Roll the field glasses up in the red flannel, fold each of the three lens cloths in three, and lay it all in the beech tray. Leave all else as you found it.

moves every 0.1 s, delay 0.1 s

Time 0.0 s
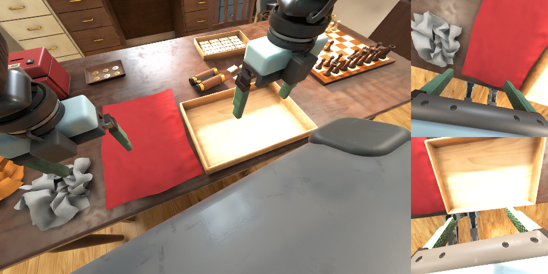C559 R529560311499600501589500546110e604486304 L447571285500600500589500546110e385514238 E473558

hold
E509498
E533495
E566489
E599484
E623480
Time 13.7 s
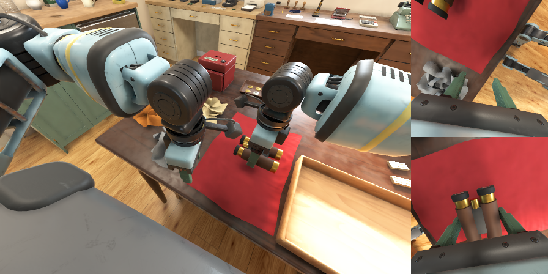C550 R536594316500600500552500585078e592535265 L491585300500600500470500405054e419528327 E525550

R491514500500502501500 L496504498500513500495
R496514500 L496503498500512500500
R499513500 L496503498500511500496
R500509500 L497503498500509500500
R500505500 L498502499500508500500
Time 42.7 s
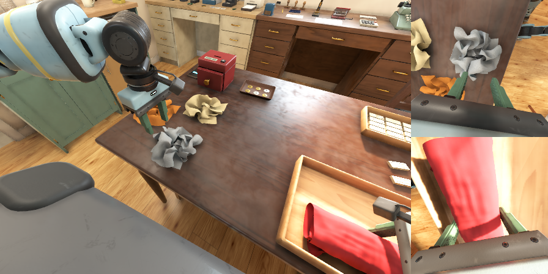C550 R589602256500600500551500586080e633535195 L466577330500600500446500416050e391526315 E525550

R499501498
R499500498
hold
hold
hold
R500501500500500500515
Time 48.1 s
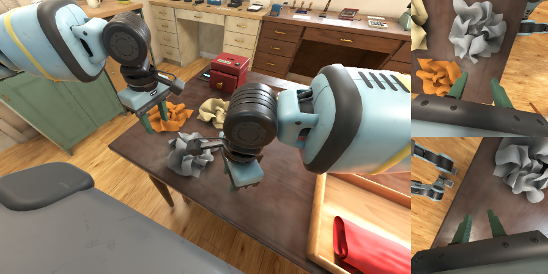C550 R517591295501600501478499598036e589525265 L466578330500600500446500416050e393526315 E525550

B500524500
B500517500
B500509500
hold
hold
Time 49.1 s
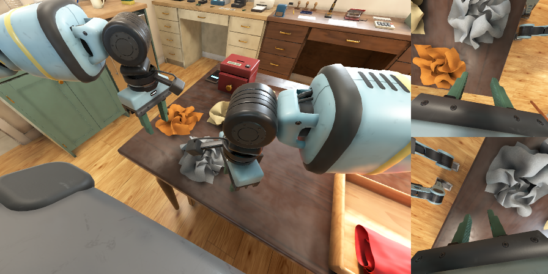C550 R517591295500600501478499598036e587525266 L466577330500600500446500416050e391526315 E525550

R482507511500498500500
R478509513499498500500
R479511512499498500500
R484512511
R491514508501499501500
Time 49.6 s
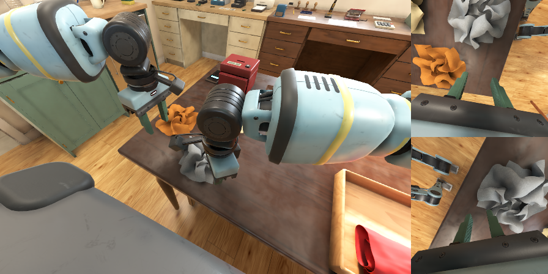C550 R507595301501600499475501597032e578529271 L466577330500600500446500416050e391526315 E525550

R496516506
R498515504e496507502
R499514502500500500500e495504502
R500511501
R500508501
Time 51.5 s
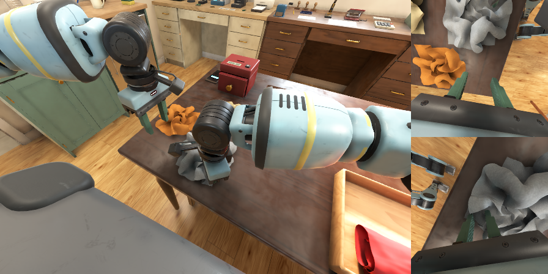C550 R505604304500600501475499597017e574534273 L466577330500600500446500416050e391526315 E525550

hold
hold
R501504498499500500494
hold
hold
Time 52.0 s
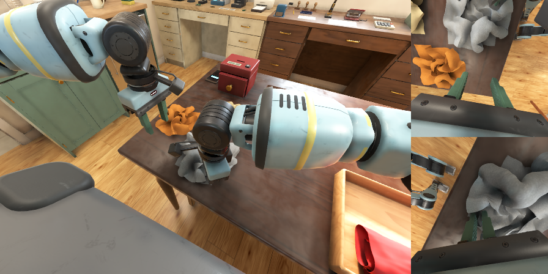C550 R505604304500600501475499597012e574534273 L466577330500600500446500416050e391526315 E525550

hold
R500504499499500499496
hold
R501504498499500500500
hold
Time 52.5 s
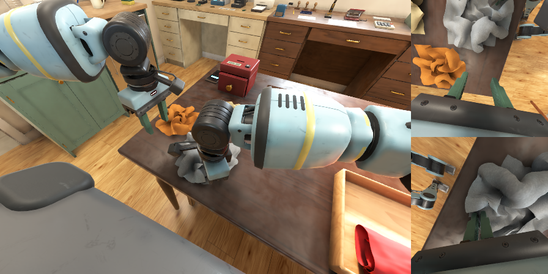C550 R505604304500600501475499597007e573534273 L466577330500600500446500416050e391526315 E525550

R500504499499500500495
R500504499
hold
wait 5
R503501498500501501500 L503502498500500500497
R505499496500502502500 L505503495500499500496
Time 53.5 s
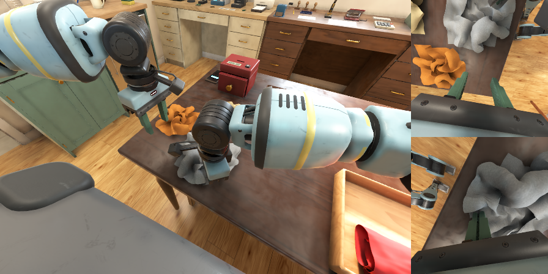C550 R505604304500600501475499597002e574534273 L466577330500600500446500416048e391526316 E525550

R507498495501504504500 L508504492500498500500
R509497495501505504500 L509505491500498500497
R510497495502506505500 L511506490500498500500
R510498495502506505500 L512507489500498500500
R511498494502506506500 L512507488500498500500
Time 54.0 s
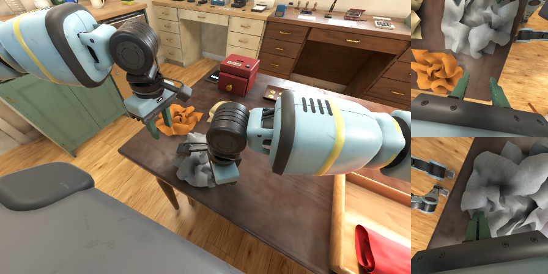C550 R509603302494600503482496598002e582534270 L470580326500600500448500414043e394526317 E525550

R511498494501506506500 L512507487500498500496
R511499494501506506500 L512507488500498500500
R510499494501506505500 L512506489500498500500
R510499495501506505500 L511506489500498500500e511497505
R509499495501505505500 L510506490500498500495
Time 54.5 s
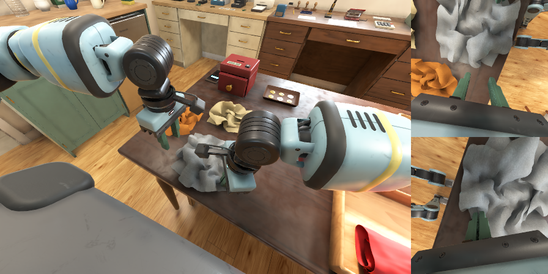C550 R515602298483598508495491600002e595536263 L478584319500600500452500412039e401526321 E525550

R508500495501504504500 L508505492500498500500
R505500497501503503500 L506504494
R503500499e504498497 L503502496
hold
hold
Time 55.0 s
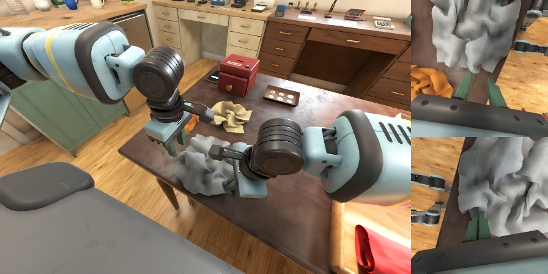C550 R518602297478597510501490599002e600537260 L481586316500600500454500411034e404526323 E525550

hold
L500504497500502500497
L499508492500505500500
L499514488500508500497
L499518486500509499497
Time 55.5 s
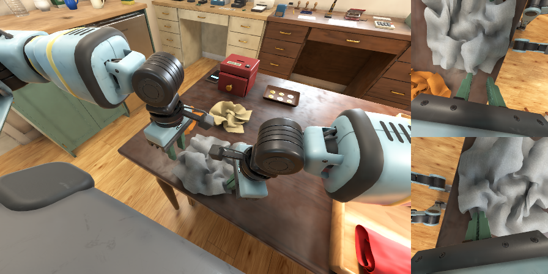C550 R519602297478597510501490599002e600537260 L480588313500600500450500414030e404527323 E525550

L499520486500509500500
L499520490500507500500
L500519495500504500500e501506502
L499516499
L500513500
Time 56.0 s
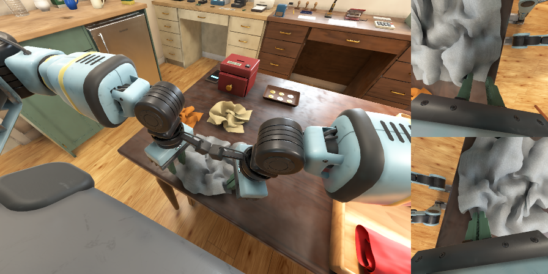C550 R518602296478597510501490599002e600536260 L480599308500600500439500420028e405532324 E525550

L500512500
L500510500
L500508500
L500505500
L500504500
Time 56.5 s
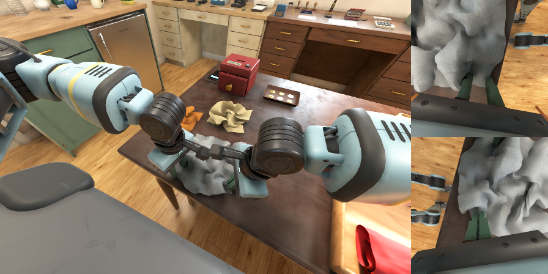C550 R519602297478597510501490599002e600536260 L480603308500600500440500420028e406534324 E525550

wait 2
L500504501500500500492
L501504501500500500490
L501504502500500500490
L501504502500500500491
hold
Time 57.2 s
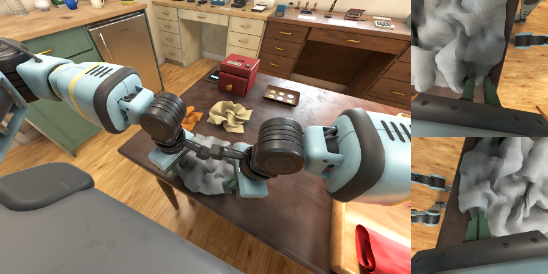C550 R519602297478597510501490599002e600536260 L480603309500600500440500420011e406534324 E525550

L501504502500500500494
L501504502500500500494
L501504502
hold
hold
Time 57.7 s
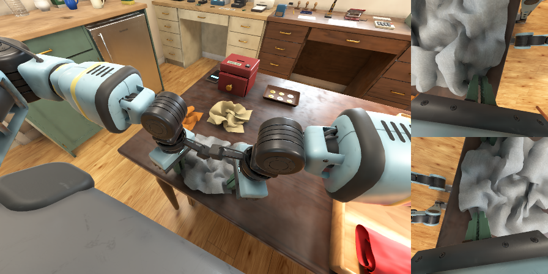C550 R519602297478597510501490599002e600536260 L481603309500600500440500420007e407534324 E525550

hold
R501499500500501500500 L501501501
R502497500501501499500 L502497502501499499500
R504493500502501499500 L503490502502499499500
R505488499502501499500 L504483502502499499500
R507481499502502498500 L506477502502499498500
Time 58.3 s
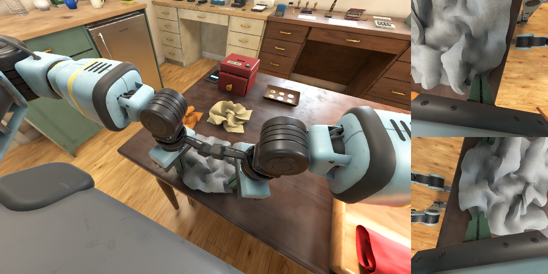C550 R520599296480597513502487599002e601534259 L482599310501600502441503420002e407532324 E525550

R508475499502502498500 L507472503503499498500
R509471499502501498500e505480493 L507469503503499498500e504481498
R510470499502501498500e505478492 L508468503503499498500e504479498
R510471499503502498500 L509470504503499498500
R510474499503502498500 L509473504503499498500
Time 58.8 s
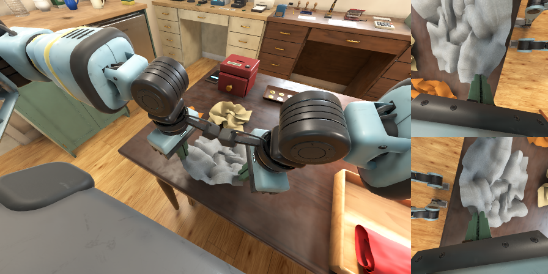C550 R525584296484597518505483598002e604525255 L486584312505600508442509419002e408524324 E525550

R511475501503502498500 L511474505503499498500
R514476503503502497500 L513475507503499498500
R518476505504502497500 L517476509504499498500
R521476507504502498500e508485486 L520476511504499498500
R524476509503502498500 L524476513503499498500
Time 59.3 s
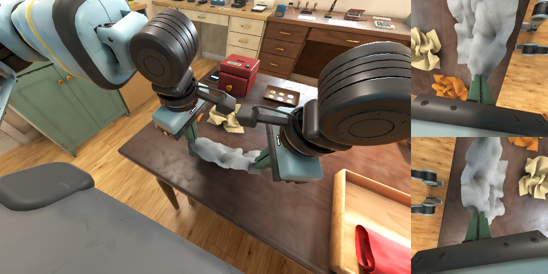C550 R533571297489596525508476597002e608517249 L494570316509599514444517419002e414517324 E525550

R526476512503502498500 L526475515503499497500e521484500
R528476513504502498500 L528476517504498497500
R529476513504502497500 L530476517504498497500
R530477514504502497500 L530477517504499498500
R530478515504502498500 L530478518504499498500
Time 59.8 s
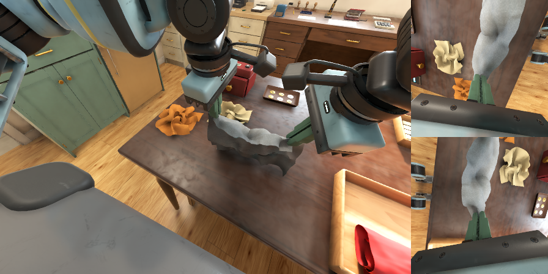C550 R549558304494595531510470595002e613513241 L509557324513597521447524418002e427511324 E525550

R529479514503502498500 L529480517503499498500
R528480514503502498500 L528481516503499498500
R525483513503502498500e504494491 L526483515503499497500e521491496
R523485512503501498500 L523485514503499497500
R519487510503501498500 L519487512503499498500
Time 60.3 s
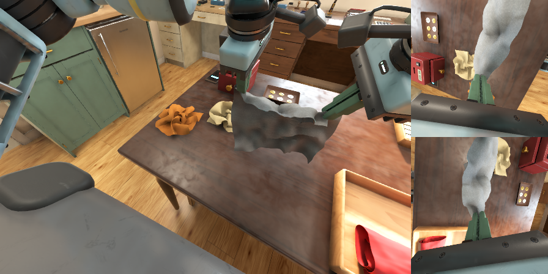C550 R562548310497593536512465593002e615511237 L523547332516595526450530419002e437507323 E525550

R516489508503501499500 L516490510
R512493506502501499500 L512493507502500499500
R507496504502501499500 L508496504502500499500
R503498502 L503498502
hold
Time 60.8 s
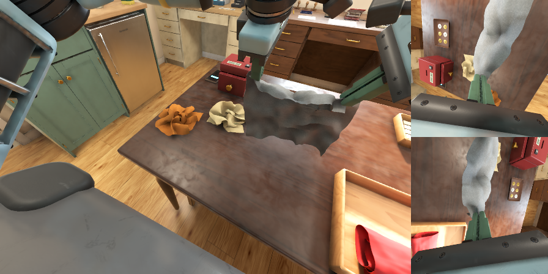C550 R569544314500592539512461591002e616510235 L530543336517594529451534420002e444505322 E525550

hold
hold
L500500500
hold
R504502503499500499500 L504501503
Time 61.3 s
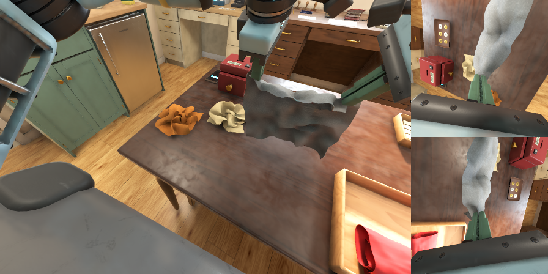C550 R569544314500592540512461591002e616510234 L530543336517594529451534420002e444505322 E525550

R510505507497500498500 L510503507499500500500
R519509512494501497500 L517506513497500502500
R526512516492501495500 L524507517496500503500
R529515519491501494500e490501515 L527509519495500503500
R529516519491501495500e489502516 L526510520495500503500
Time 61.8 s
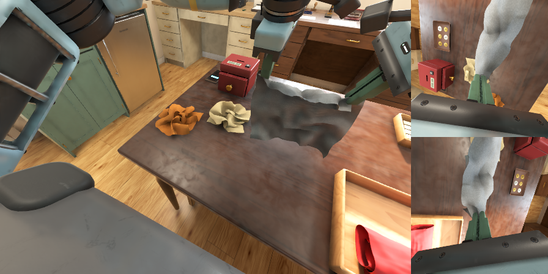C550 R578548319505595530511470595002e614511238 L538545342515596524450528418002e453507322 E525550

R524516515491500496500 L522510517496500502500
R517516510493500497500 L516511511496500502500
R508513504495500498500 L507510505497500502500
R501512499497500500500 L501510499498500502500
R497511495497500501500 L497510495498499501500
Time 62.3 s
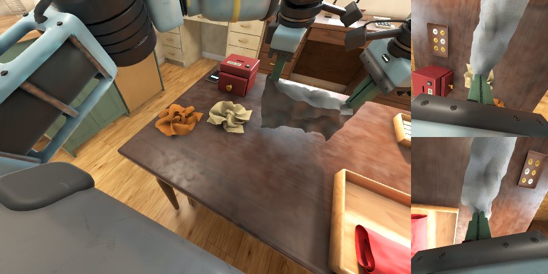C550 R587557325510598516510483598002e610515246 L547552348510598516449519416002e468513319 E525550

R495511492497500502500 L495512492498500501500
R494513489497499502500 L493514489497500501500e493502505
R492516487497499502500 L492516487497500502500
R490518483497499501500 L490518483498500502500
R488520480497499501500e508505492 L488521479497500501500
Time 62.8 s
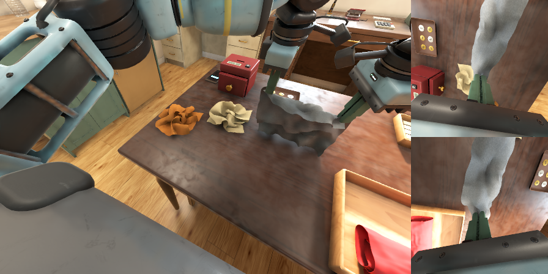C550 R583565318507599511509488599002e613518244 L543560341507599512449514415002e464515321 E525550

R487521478497499502500e508505492 L486521477497500501500
R485521477497500502500 L485522475497500502500
R486521477497500502500 L485523475
R487520478497499502500 L486522477498500501500
R488520479 L487521478497500501500e488505504
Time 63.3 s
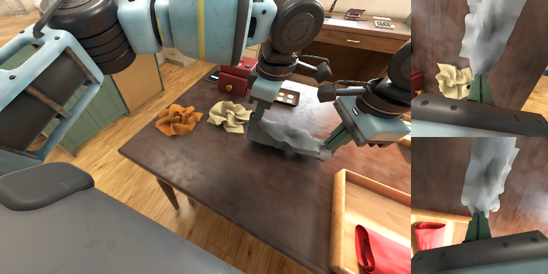C550 R576575308505600507508493599002e616521241 L536571330505600508449510415002e457519325 E525550

R488520480498499501500 L487521478497500502500
R489519481497499501500 L487521478498500502500
R489519482e503507498 L488522479498500501500
R489519482498500502500e503505496 L488522480498500501500
R489518482498500502500 L488521480498500501500
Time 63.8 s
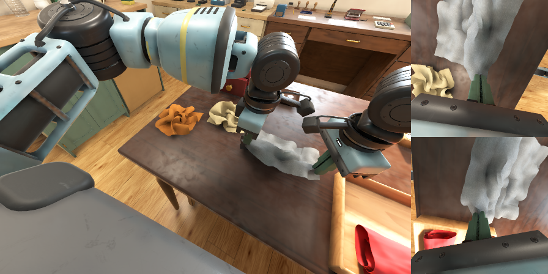C550 R570586297503600503507496600002e619526238 L529583318503600504448505414002e452523327 E525550

R490516483498499501500 L489519481498500501500
R491514485498499501500 L490516483498500501500
R491512486 L490514484498500501500
R492511486499500501500 L491513484
R492510486 L491513485499500501500
